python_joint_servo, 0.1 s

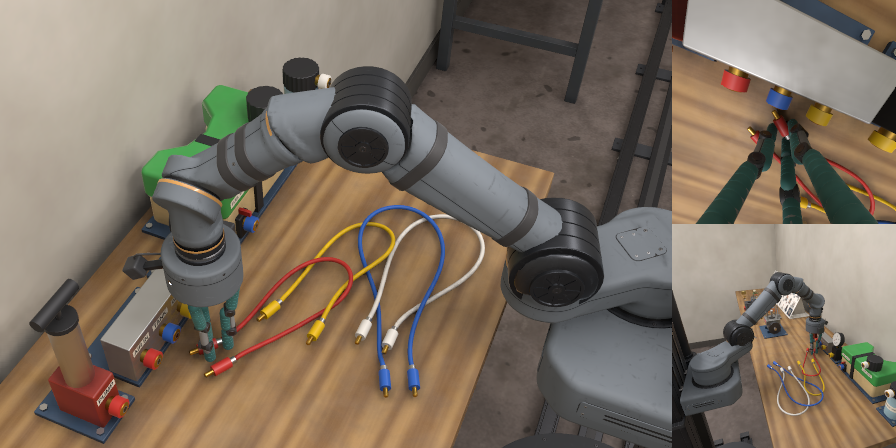R joints -41 24 45 85 -16 59 116, 591 224 13, 0 0 -100, 90 -43 0, 20. Torso joints 676. Base. Camera 163 832 989, 26 -65 -71, -92 -38 1
arm.servo_j([-0.708, 0.421, 0.788, 1.479, -0.271, 1.024, 2.031])
arm.gripper.move(0.020)
torso.move(0.676)
base.move(0.000, 0.000, 0.000)

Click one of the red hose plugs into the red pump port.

arm.servo_j([-0.759, 0.487, 0.675, 1.613, -0.220, 0.928, 2.084])
arm.gripper.move(0.012)
